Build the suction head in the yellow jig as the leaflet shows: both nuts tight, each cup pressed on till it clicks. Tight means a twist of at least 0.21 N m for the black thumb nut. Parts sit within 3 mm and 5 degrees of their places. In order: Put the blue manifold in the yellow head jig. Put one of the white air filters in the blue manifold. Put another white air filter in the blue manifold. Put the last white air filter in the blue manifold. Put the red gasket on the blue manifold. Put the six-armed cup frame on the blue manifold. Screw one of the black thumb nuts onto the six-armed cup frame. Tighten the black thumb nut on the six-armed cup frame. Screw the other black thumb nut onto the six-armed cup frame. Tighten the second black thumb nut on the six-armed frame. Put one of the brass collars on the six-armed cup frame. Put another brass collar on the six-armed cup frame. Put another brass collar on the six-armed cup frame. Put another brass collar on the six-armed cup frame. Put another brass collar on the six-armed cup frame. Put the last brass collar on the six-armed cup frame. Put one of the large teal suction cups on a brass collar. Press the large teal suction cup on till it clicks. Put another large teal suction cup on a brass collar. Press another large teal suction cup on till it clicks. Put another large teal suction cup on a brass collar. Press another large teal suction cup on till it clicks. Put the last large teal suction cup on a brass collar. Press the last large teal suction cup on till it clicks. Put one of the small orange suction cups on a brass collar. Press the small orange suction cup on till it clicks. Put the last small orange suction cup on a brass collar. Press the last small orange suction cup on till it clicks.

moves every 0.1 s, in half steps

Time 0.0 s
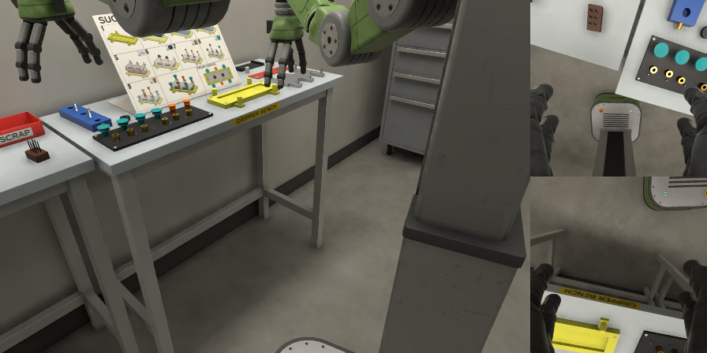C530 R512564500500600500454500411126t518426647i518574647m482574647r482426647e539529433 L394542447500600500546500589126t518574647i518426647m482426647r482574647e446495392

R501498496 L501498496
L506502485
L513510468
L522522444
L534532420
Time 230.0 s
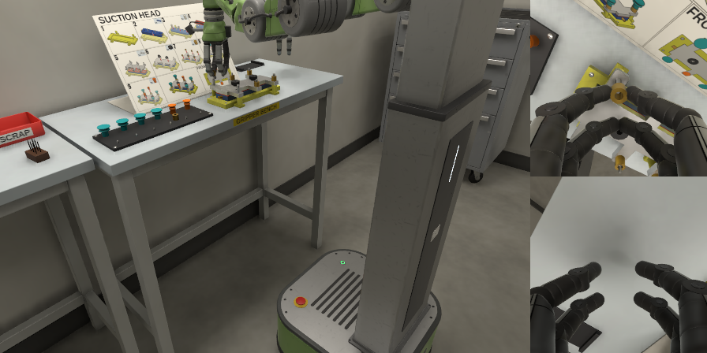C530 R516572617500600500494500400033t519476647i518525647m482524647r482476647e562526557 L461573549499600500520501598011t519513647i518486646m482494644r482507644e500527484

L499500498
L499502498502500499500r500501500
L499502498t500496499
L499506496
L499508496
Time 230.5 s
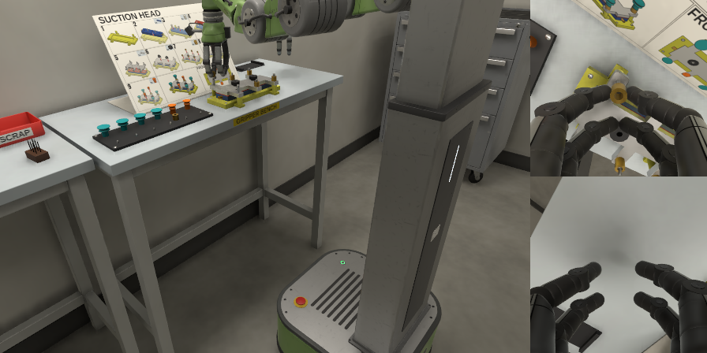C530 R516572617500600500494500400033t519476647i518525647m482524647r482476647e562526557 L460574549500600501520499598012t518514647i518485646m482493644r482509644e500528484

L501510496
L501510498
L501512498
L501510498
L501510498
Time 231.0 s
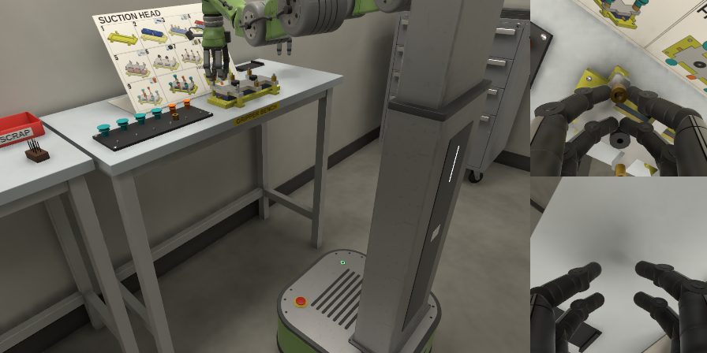C530 R516572617500600500494500400033t519476647i518525647m482524647r482476647e562526557 L460577549500600501520499598012t518514647i518485646m482493644r482509644e500529484

L501510496
L501510496
L501510498
L501510498
L501510498
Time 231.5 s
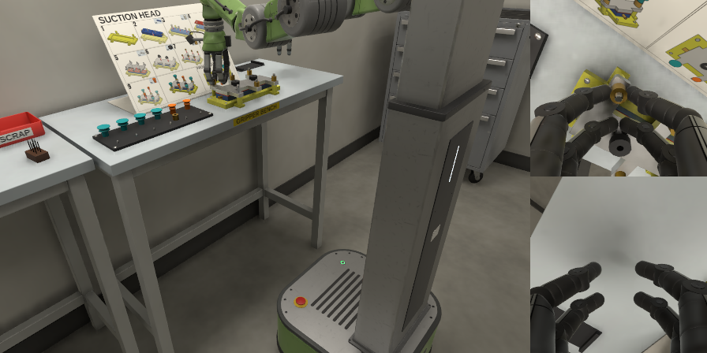C530 R516572617500600500494500400033t519476647i518525647m482524647r482476647e562526557 L460580549500600501520499598012t518514647i518485646m482493644r482509644e500531483

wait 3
Lt500498499i500503499
Lt500499500i500501500
Lt500501500i500499500m500499500r500501500
Lt500502500i500498500m500498500r500502500
Lt500503500i500497500m500497500r500503500
Lt500503500i500497500m500496500r500504500
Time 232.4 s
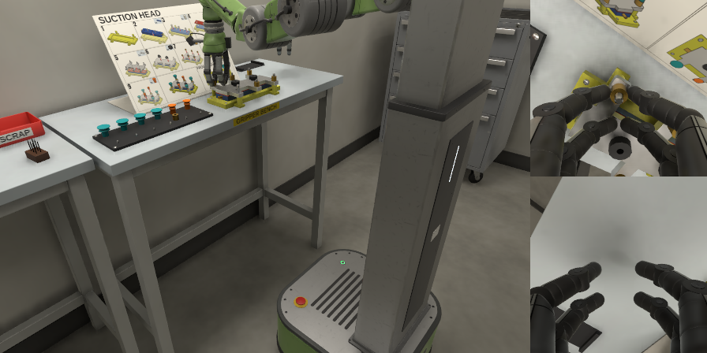C530 R516572617500600500494500400033t519476647i518525647m482524647r482476647e562526557 L460581549500600501520499598016t518516647i518484646m482491644r482510644e501531483

Lt500505500i500493500m500491501r500507501
Lm500491502r500507502
Lt500502500i500498500m500492502r500506502
Lr500504501
Lr500503501
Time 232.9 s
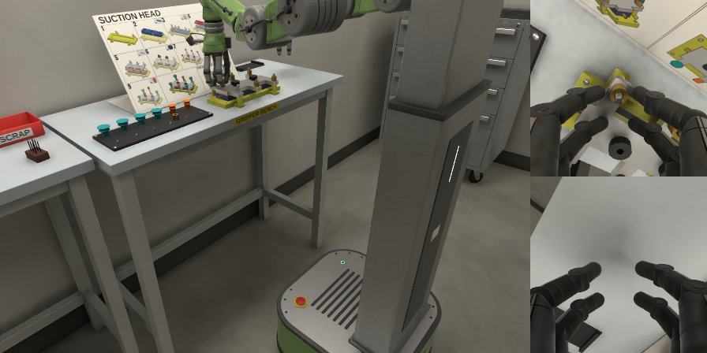C530 R516572617500600500494500400033t519476647i518525647m482524647r482476647e562526557 L460581549500600501520499598025t518520647i518479646m482481646r482519646e501531483

Lm500498501
L501490498m500498501
L501472498m500497501
L496458491m500499500
L492454479500504500500
L484464456500508500500
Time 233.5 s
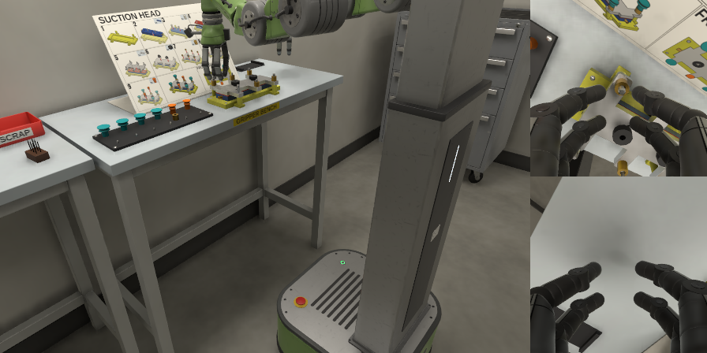C530 R516572617500600500494500400033t519476647i518525647m482524647r482476647e562526557 L459574547500600501521499598025t518520647i518479646m482479647r482520647e500528483

L471478427498512499500
L461492403498516499500
L454498391498520499500
L452502386498522499500
L450504386498522499500
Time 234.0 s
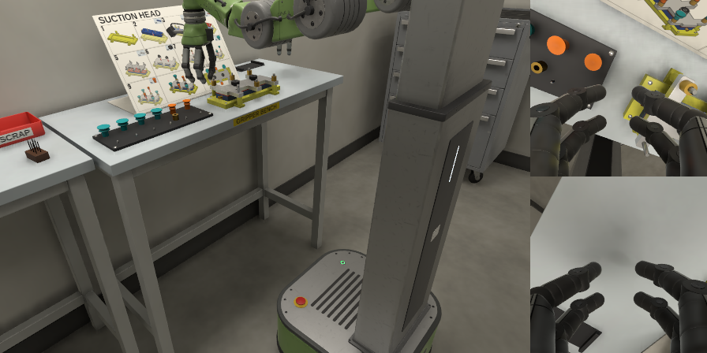C530 R516572617500600500494500400033t519476647i518525647m482524647r482476647e562526557 L449571524500600501535499594025t518520647i518479646m482479647r482520647e501527469

L454510393498522499500
L459518405498520499500
L467528420498516499500
L475536436498512499500
L482540455499510502500
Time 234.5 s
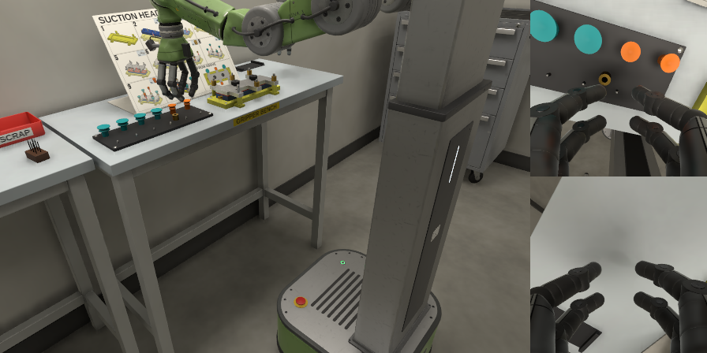C530 R516572617500600500494500400033t519476647i518525647m482524647r482476647e562526557 L440576501501600501550499587025t518520647i518479646m482479647r482520647e503529459

L491542474499506502500
L497532489499504502500
L499514496
hold
hold
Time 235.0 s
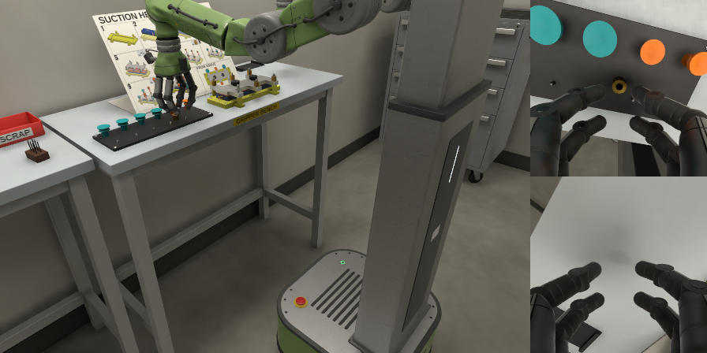C530 R516572617500600500494500400033t519476647i518525647m482524647r482476647e562526557 L438583497500600501553499585025t518520647i518479646m482479647r482520647e503532458

hold
L504508499
L504518499498500499500
L504524499
L502522499
L502520499
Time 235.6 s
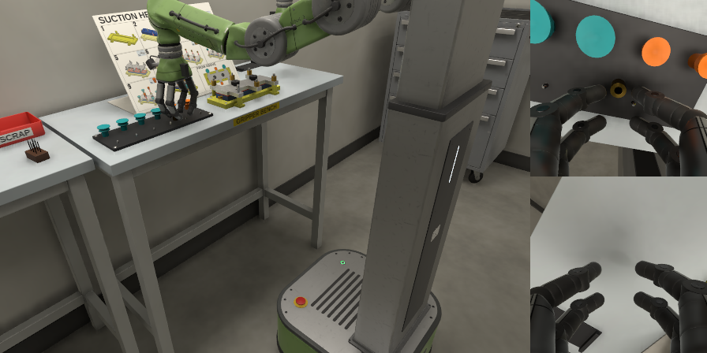C530 R516572617500600500494500400033t519476647i518525647m482524647r482476647e562526557 L438588497501600500553500585025t518520647i518479646m482479647r482520647e504534458

L501514498
hold
hold
L502498499
hold
hold
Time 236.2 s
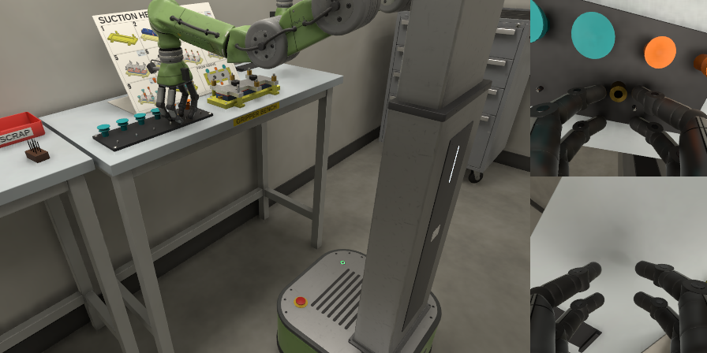C530 R516572617500600500494500400033t519476647i518525647m482524647r482476647e562526557 L439589497501600500553500585025t518520647i518479646m482479647r482520647e504535458

hold
Lt500494500i500504501m500505500r500495500
hold
Lt500494500i500505500m500505500r500494500
Lt500496500i500506500m500505500r500495500
Lt500496498i500505498m500504498r500496498
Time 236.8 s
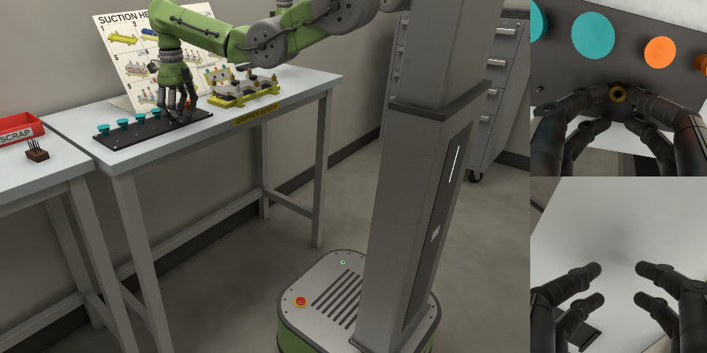C530 R516572617500600500494500400033t519476647i518525647m482524647r482476647e562526557 L439589497501600500553500585015t518514647i518484647m482485647r482514647e504535458

Lt500493497i500510496m500508496r500492496
Lt500490496i500514494m500512495r500488495
hold
Li500514495
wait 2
Lt500494498i500509497m500501500r500499500
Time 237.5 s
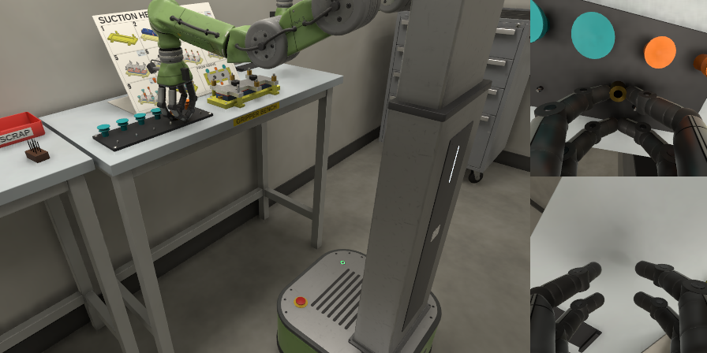C530 R516572617500600500494500400033t519476647i518525647m482524647r482476647e562526557 L439590497501600500553500585012t518513647i518485646m482493643r482506644e504535458

L501490498t500496498i500506498m500497501r500503501
L501472498
L506452502
L513436506
L523432513t500495498m500501500r500499500
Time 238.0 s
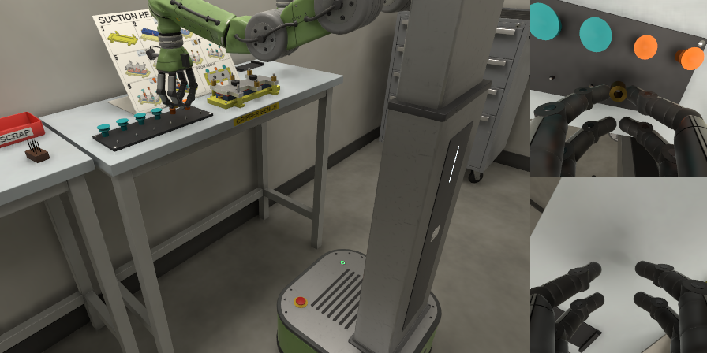C530 R516572617500600500494500400033t519476647i518525647m482524647r482476647e562526557 L440579498500600500553500585013t518514646i518485647m482491644r482509645e504531458

L534438520t500494498i500508497m500502499r500498499
L547450530500500500500t500493498i500510497m500504499r500496499
L558464538t500492497i500511496m500504498r500496498
L570474547t500491496i500512495m500505498r500495498
L585484558i500514495m500505498r500495498
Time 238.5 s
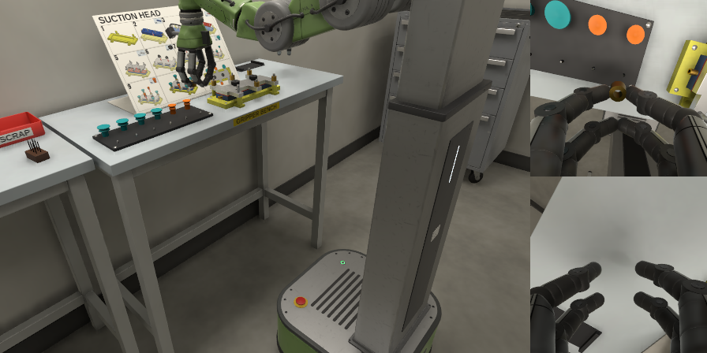C530 R516572617500600500494500400033t519476647i518525647m482524647r482476647e562526557 L454568508499600500553500585012t518513646i518485647m482493643r482506644e509526458

L596492563t500491496r500495498
L600496566
L594500563
L586506556
L564514544
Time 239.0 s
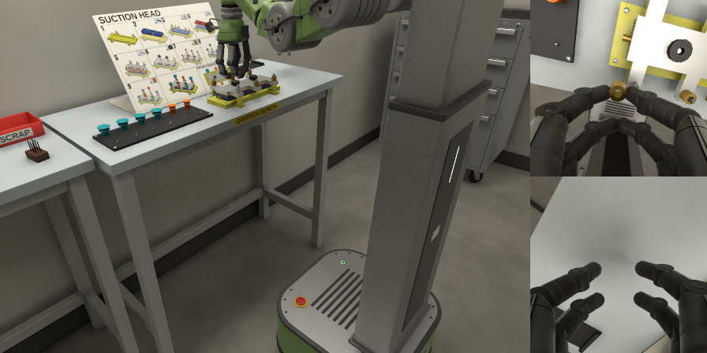C530 R516572617500600500494500400033t519476647i518525647m482524647r482476647e562526557 L478569525499600499553501585012t518513646i518485647m482493643r482506644e515528460

L538526526
L516524509
L506512500t500494498i500510497m500501500r500499500
Lt500496499i500506498m500497501r500503501
hold
